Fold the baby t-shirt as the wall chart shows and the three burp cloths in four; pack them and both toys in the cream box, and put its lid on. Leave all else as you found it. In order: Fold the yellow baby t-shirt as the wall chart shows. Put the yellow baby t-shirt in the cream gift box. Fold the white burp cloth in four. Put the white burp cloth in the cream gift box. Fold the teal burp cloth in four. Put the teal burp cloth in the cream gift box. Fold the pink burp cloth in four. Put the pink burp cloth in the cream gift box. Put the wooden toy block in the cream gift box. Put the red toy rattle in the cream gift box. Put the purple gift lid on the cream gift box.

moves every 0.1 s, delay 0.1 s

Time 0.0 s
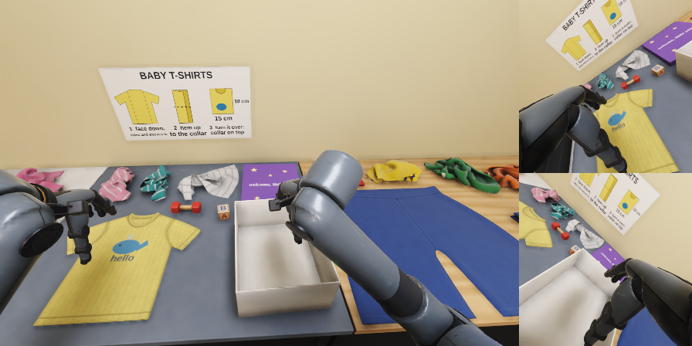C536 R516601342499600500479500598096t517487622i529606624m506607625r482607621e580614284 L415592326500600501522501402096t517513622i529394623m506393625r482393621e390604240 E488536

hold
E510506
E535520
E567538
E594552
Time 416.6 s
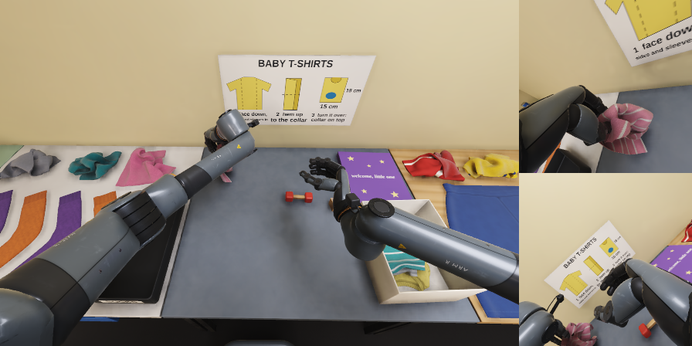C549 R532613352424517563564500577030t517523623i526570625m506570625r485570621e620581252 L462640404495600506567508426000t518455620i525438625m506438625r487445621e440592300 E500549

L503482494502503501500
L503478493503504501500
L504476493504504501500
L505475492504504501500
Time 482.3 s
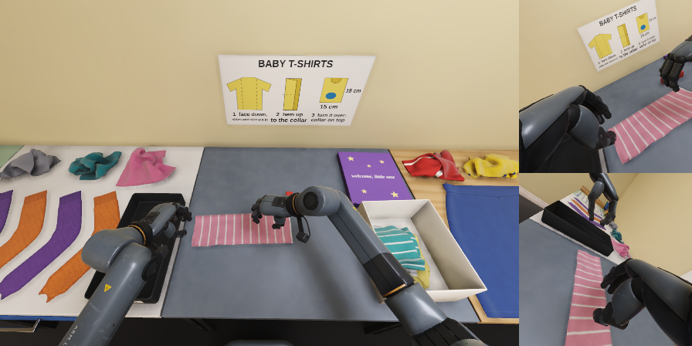C549 R503660339489599507408487537040t517519623i526575625m506575625r485576621e579619256 L444646330527594521495523403024t517473623i525433625m506433624r486433621e413614208 E500549

R487499508498486497500t500498500i500502500r500502500 L498486505498498500500
R486499508499486497500 L498486506498498501500
R486499509499487496500m500501500 L498486506498498501500
R487500508499488496500 L497487506
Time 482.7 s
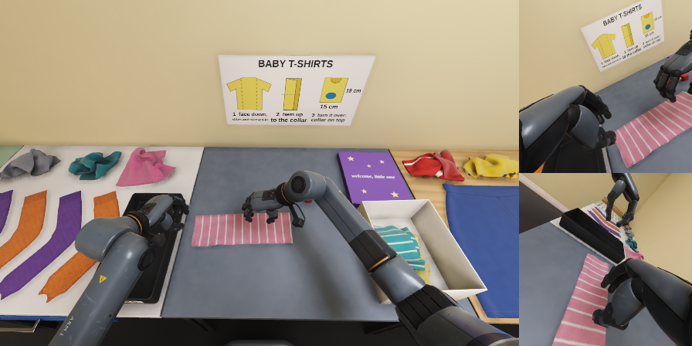C549 R497660342493600503402492517044t517517623i526577625m506577625r485577621e574616268 L443640332526595519498520402024t517473623i525433625m506433624r486433621e412615212 E500549

R489500507499489497500t500499500i500501500 L497490505499499500500
R491500505499492498500 L499492504499499500500
R494499503500495499500 L500494503
R497499501500497499500
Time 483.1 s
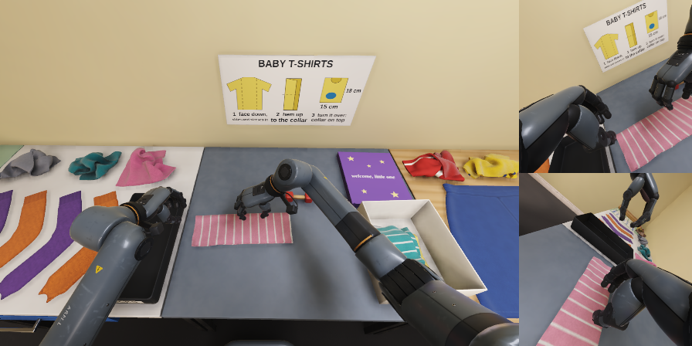C549 R493660345497600500400497501045t517516623i526578625m506577625r485578621e569612278 L442635334526595517500518402024t517473623i525433625m506433624r486433621e411615216 E500549

L500499500
R500500500
hold
hold
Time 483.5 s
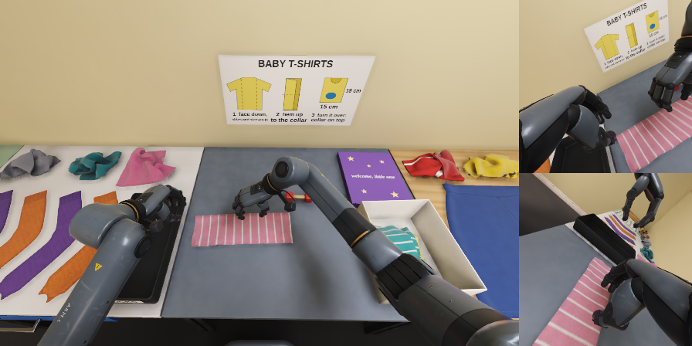C549 R492660345498600500400498498046t517516623i526578625m506577625r485578621e568612279 L442635335526595517500518402024t517473623i525433625m506433624r486433621e411615217 E500549

hold
R498502500m500501500r500501500
R496505500t500499500i500501500m500502500r500502500
R493508501
R491510501500499500500t500498500i500502500r500502500
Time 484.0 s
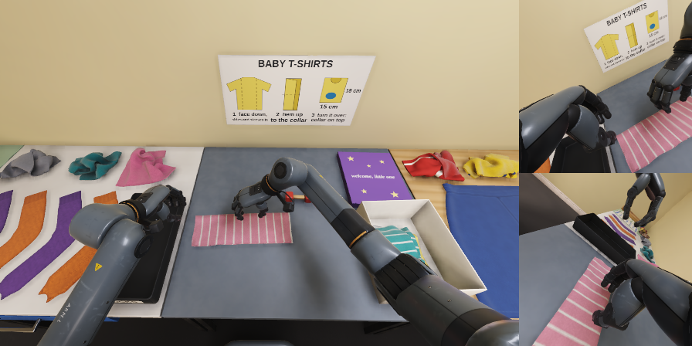C549 R490662345498600500400498498047t517515623i526578625m506579625r485579621e566612280 L442635335526595517500518402024t517473623i525433625m506433624r486433621e411615217 E500549

R490513501
R490515501t500498500i500502500m500502499r500502500
R491516501
R492516501500499501500t500498500m500502500e495497506
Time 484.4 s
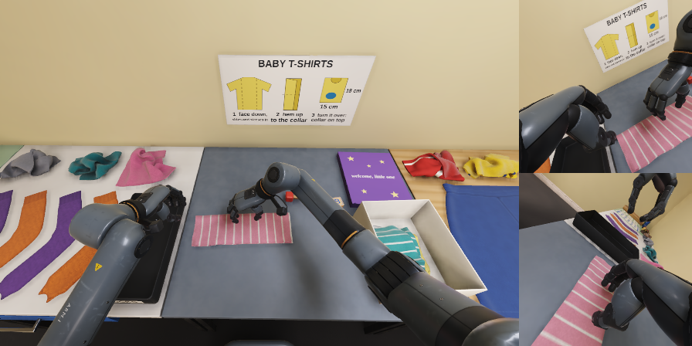C549 R486667346498600500400498497050t517513623i527580625m506580624r484581621e563612280 L442635335526595517500518402024t517473623i525433625m506433624r486433621e411615217 E500549

R494516500i500501500
R496517501
R495517500
R496517500
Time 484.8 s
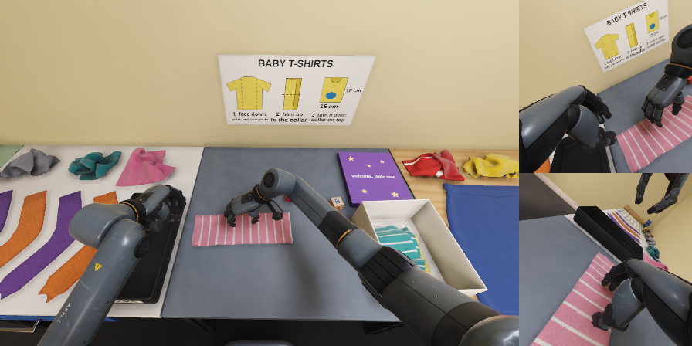C549 R484674346498600499400498496053t516512623i527581625m506582625r484581621e560611282 L442634335526595517500518402024t517473623i525433625m506433624r486433621e411615216 E500549

R497516500
R499514499
R499511500
R500508500
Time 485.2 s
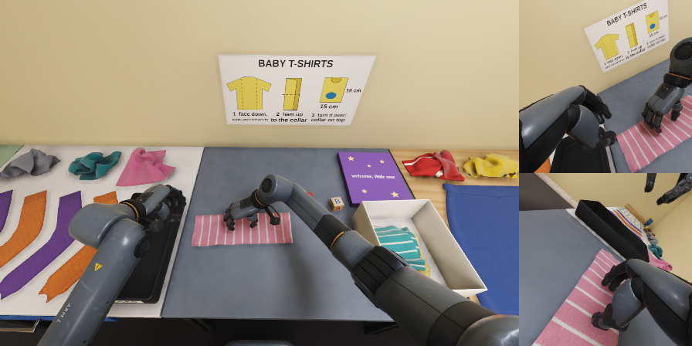C549 R483681346497600500400497496053t516512623i527581625m506582625r484581621e557611283 L442634335526595517500518402024t517473623i525433625m506433624r486433621e411615217 E500549

R500504500
hold
hold
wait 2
R500502500
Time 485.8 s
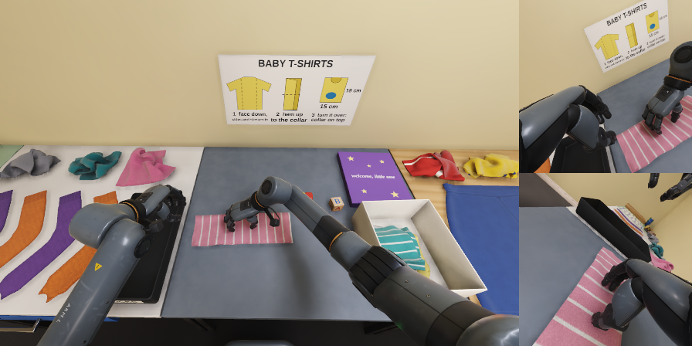C549 R482682346497600500400497496053t516512623i527581625m506582625r484581621e556611283 L442634335526595517500518402024t517473623i525433625m506433624r486433621e411615217 E500549

R500504500
R500504500
R500503500
R500504500
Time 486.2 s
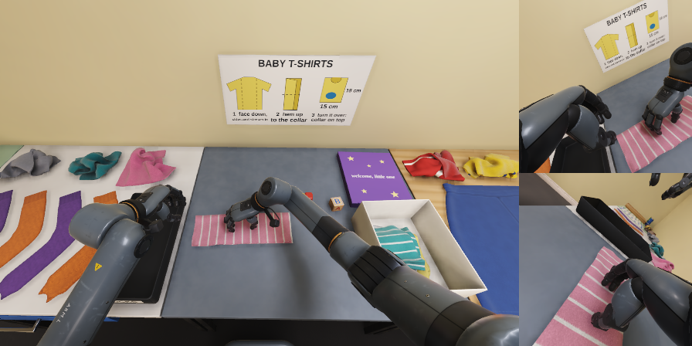C549 R482683346497600500400497496053t517512623i527581625m506582625r484581621e555611283 L442634335526595517500518402024t517473623i525433625m506433624r486433621e411615217 E500549

hold
hold
Rt500501501
hold
Rt500502500
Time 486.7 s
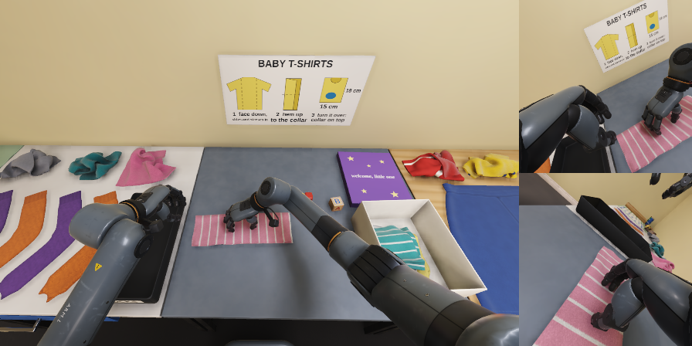C549 R482683346498600500400498497054t517511624i527581625m506582625r484581621e555610283 L442634335526595517500518402024t517473623i525433625m506433624r486433621e411615217 E500549

Rt500502500
hold
Rt500502500
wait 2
R501504500500500499500t500503500
R501504500500500498500
R501503500500499498500
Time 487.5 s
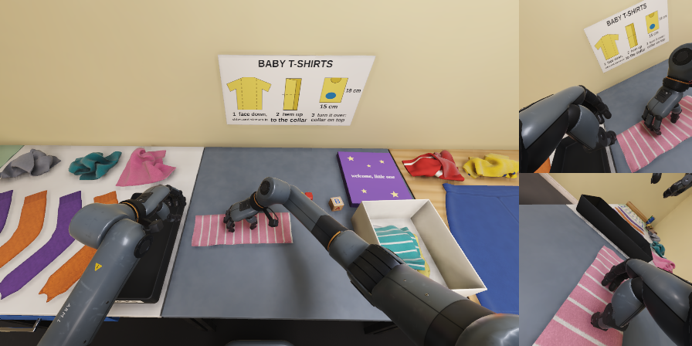C549 R482683346499600500400499497054t517512624i527581625m506582624r484581621e555610284 L442634335526595518500518402024t517473623i525433625m506433624r486433621e410615217 E500549

hold
R501504500
Rt499500500
Rt500499500
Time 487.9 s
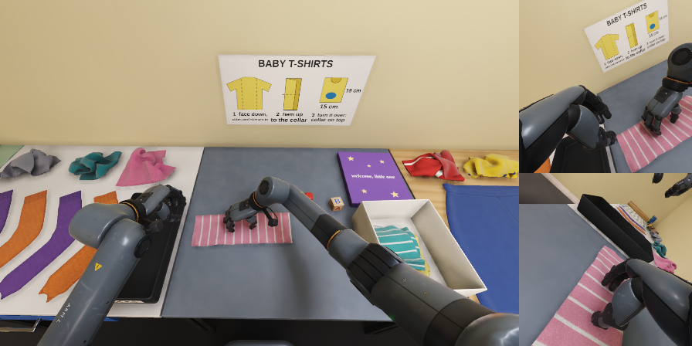C549 R482683346500600500400500496052t517513624i527581625m506582624r484581621e554610284 L442634335526595517500518402024t517473623i525433625m506433624r486433621e411615217 E500549

Rt500499500
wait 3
R502505499500501500500t500499500
Rt500504500i500498500m500499500r500496500
R502504500499500500500t501514499i499493500m500496500r500494500
Rt502523496i499487499m500493499
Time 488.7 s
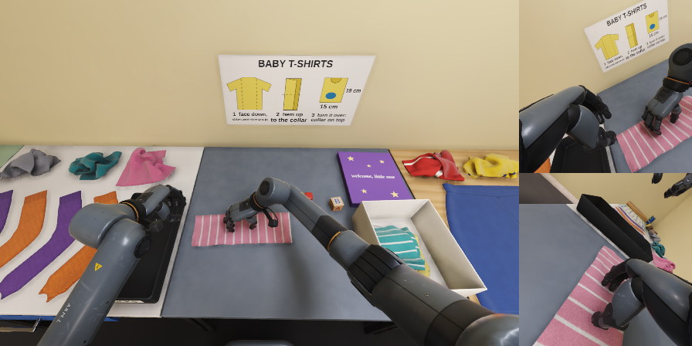C549 R482683346499600500400499496051t516514624i527581625m506581624r485579621e555610284 L442634335526595518500518402024t517473623i525433625m506433624r486433621e411615217 E500549

R501504500500500500500t502524495i499486498m500492499r500496500
R501504499t501518496i499488498m500492499r501494500
Rt500505500i499493499m500494500r501493500
R502504499t499497502i500498500r501493500
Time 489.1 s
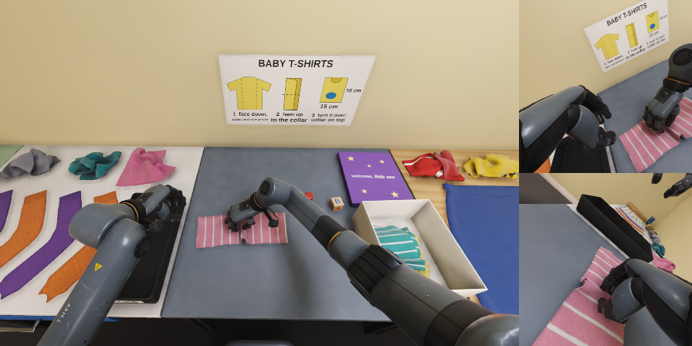C549 R482684346499600500400499496013t518539619i525566623m506571623r485572621e555610283 L442634335526595517500518402024t517473623i525433625m506433624r486433621e411615217 E500549

Rt499494503i500500501m500498501r501494500
R502504500t499494502m500498501r500495500
Rt500494502i500501501
R502505500t500494501i500502501
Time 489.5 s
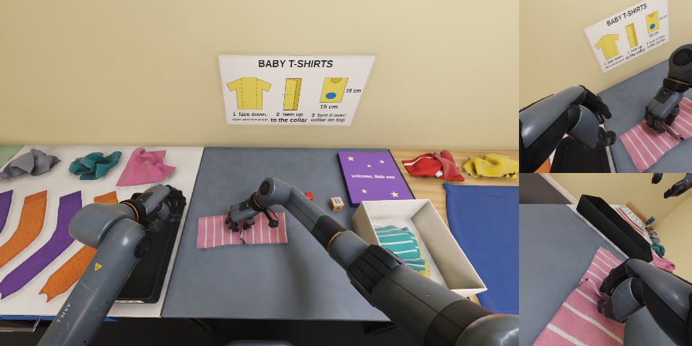C549 R482684346498600500400498496015t517535622i525564623m506568624r486565621e555610283 L442634335526595518500518402024t517473623i525433625m506433624r486433621e411615217 E500549

Rt500491501i500505501m500502500r500504500
Rt499488502i501508501m500505501r499508500
Rt499488502i501509501m500506501r499509500
R502504500t499488502i501508501m500505501
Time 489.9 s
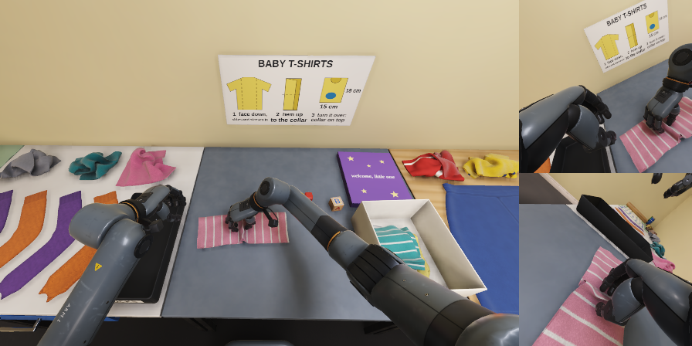C549 R482684346499600500400499496026t517528623i526570624m506571624r485571621e554610284 L442634335526595518500518402024t517473623i525433625m506433624r486433621e410615217 E500549

Rt500488501i501506500m500504500
Rt500489501i500505501
hold
Rt500499500i500501500r500496500
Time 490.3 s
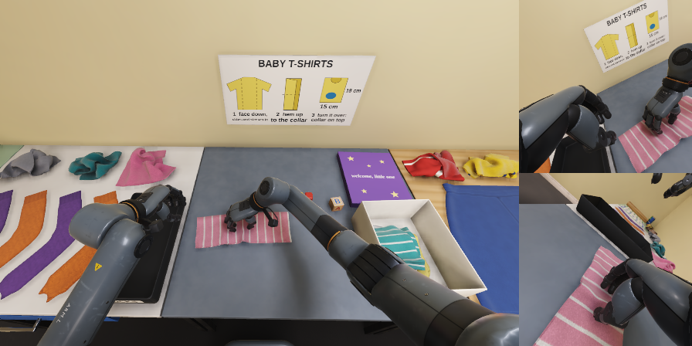C549 R482683346499600500400499496038t517520623i526575625m506575624r485574621e555610284 L442634335526595517500518402024t517473623i525433625m506433624r486433621e411615217 E500549

Rt501513498i500495499m500497500
Rt502525494i499488497m500493498
R502504499t503534489i499482496m500490498
Rt503526490i499485496m500491498r500498500
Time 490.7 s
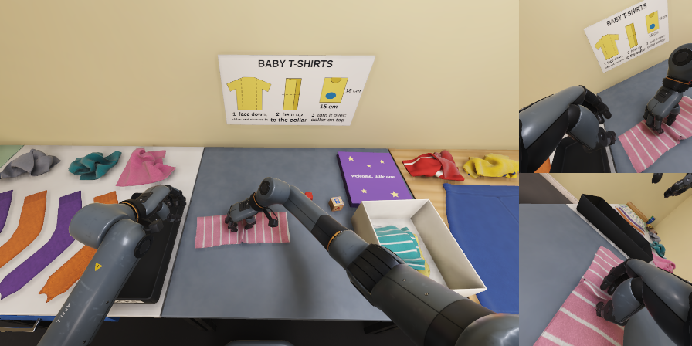C549 R482684346499600500400499496016t518536620i525567623m506570623r485570621e555610284 L442634335526595517500518402024t517473623i525433625m506433624r486433621e411615217 E500549

R501503500t502514495i499489498m500493499r500496500
Rt501504500i499493499m500496500r500495500
Rt500499502i500495500m500497500r500495500
Rm500497500r500495500
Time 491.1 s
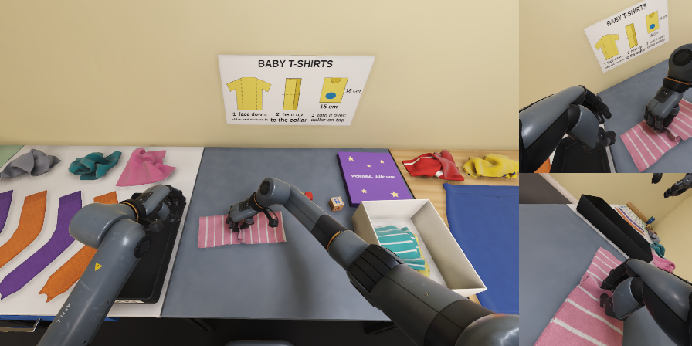C549 R482684346499600500400499496002t518545618i525562623m506565623r486565621e554610284 L442634335526595518500518402024t517473623i525433625m506433624r486433621e410615217 E500549

R501505499t500497502i500498500r500496500
Rt500503500i500496499m500497500
R502504499r500498499
R502504500t502512495i499491497m500495499
Rt503519491i499488496m500492498r500498500
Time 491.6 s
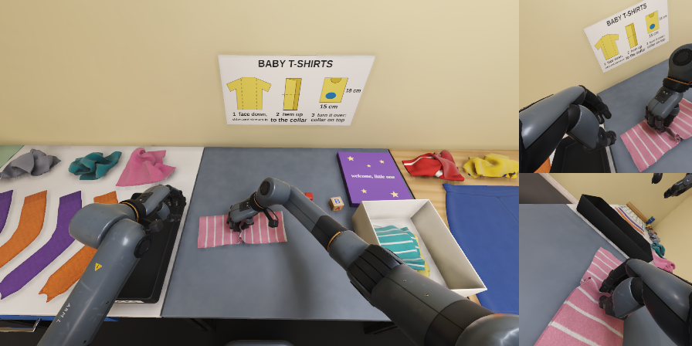C549 R482684346499600500400499496002t517543620i525560623m506563624r486560621e555610284 L442634335526595517500518402024t517473623i525433625m506433624r486433621e411615217 E500549

Rt503520490i499487495m500492497
Rt503520490i499486495m500492497
Rt503520490m500491497r500499500
Rt503521490r500498500
Ri499485495
Ri499485494m500490496
Rt504521489i499484494r500499500
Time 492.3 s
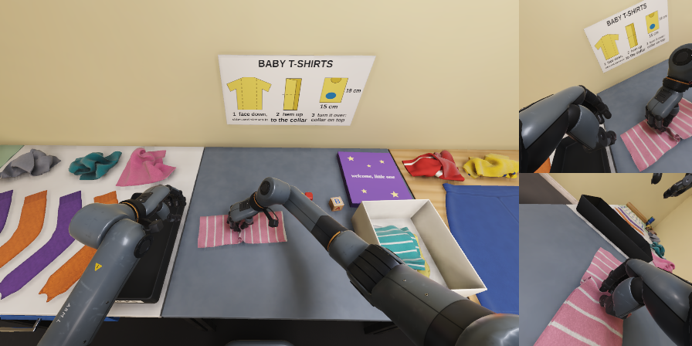C549 R482684346498600500400498496000t517544620i525559624m506562624r487557621e555610284 L442634335526595518500518402024t517473623i525433625m506433624r486433621e411615217 E500549

Rt504522489
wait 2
R502501499r500499500
R502496499
R501489500
R500482500499500499500m500489497
